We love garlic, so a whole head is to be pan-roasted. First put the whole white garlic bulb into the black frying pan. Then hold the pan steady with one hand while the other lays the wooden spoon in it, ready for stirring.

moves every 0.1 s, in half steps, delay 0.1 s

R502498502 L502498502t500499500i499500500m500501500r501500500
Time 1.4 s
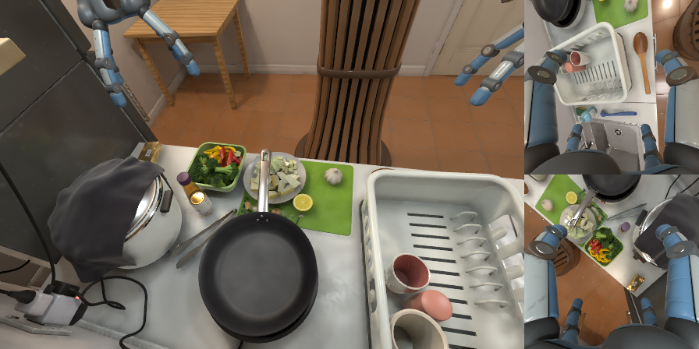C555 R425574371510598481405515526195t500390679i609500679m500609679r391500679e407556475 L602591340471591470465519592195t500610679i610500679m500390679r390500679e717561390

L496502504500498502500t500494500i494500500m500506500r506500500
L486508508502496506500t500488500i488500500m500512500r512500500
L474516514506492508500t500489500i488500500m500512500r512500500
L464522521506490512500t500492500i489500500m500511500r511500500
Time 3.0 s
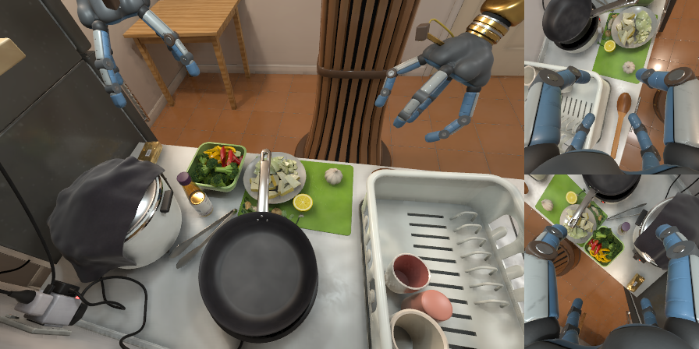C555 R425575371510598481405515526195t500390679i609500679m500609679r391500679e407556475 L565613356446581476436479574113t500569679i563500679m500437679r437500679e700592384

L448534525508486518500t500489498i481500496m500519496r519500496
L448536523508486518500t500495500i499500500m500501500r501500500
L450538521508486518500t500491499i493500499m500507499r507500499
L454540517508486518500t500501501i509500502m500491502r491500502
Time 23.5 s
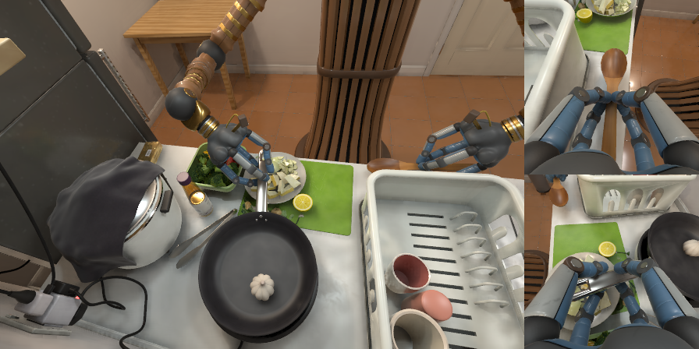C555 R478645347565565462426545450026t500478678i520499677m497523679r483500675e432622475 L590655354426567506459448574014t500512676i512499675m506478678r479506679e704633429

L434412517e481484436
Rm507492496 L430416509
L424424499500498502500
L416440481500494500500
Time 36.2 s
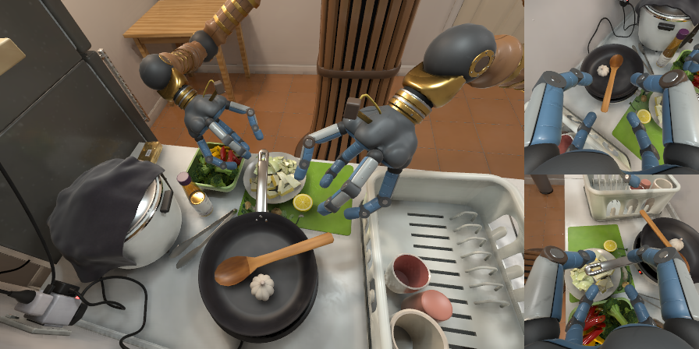C555 R467626358565566461425544450085t500448679i552500679m500552679r448500679e426615483 L513608308434567465426454549099t500559679i559500679m500441679r441500679e653595364

R500468518
R502482510
R502492506
hold
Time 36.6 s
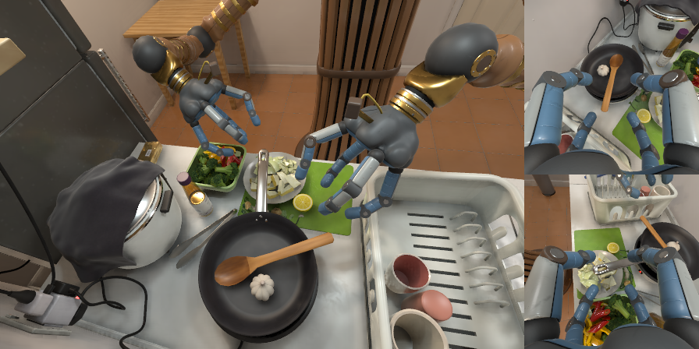C555 R467619362565566462426544450085t500448679i552500679m500552679r448500679e424613485 L514608308434567465426454549099t500559679i559500679m500441679r441500679e654595364

hold
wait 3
R504498500 L504496502
hold
L504498502
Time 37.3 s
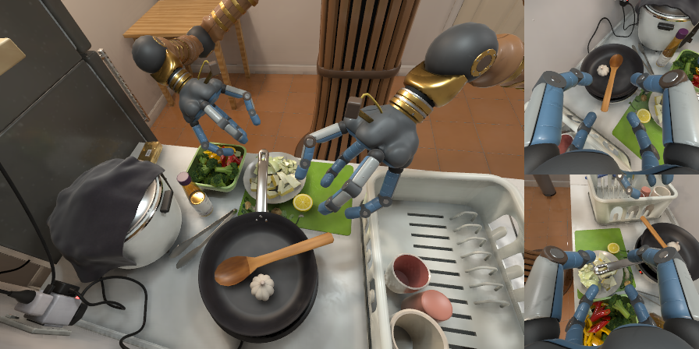C555 R467619362565566462426544450085t500448679i552500679m500552679r448500679e424613485 L514608308434567465426454549099t500559679i559500679m500441679r441500679e654595364

hold
hold
hold
hold
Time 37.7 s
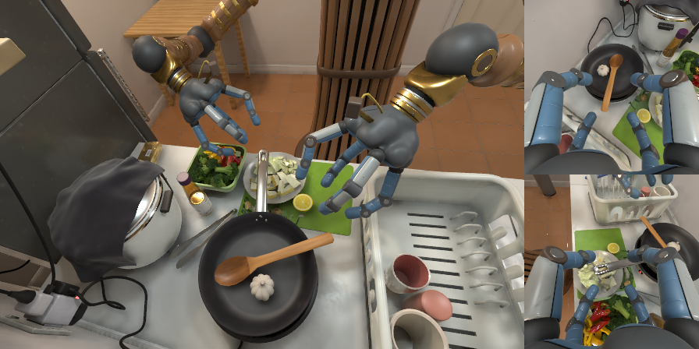C555 R467619362565566462426544450085t500448679i552500679m500552679r448500679e424613485 L514608308434567465426454549099t500559679i559500679m500441679r441500679e654595364

hold
hold
hold
hold
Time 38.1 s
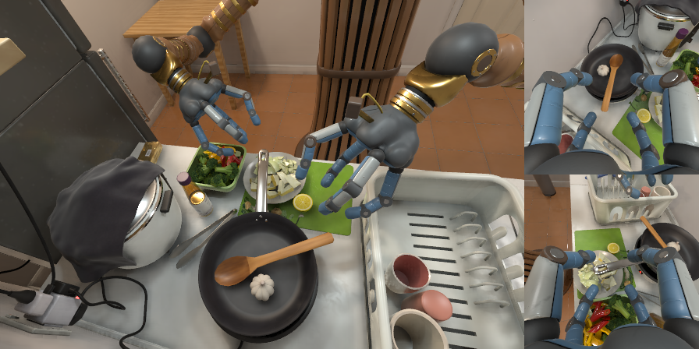C555 R467619362565566462426544450085t500448679i552500679m500552679r448500679e424613485 L514608308434567465426454549099t500559679i559500679m500441679r441500679e654595364

done
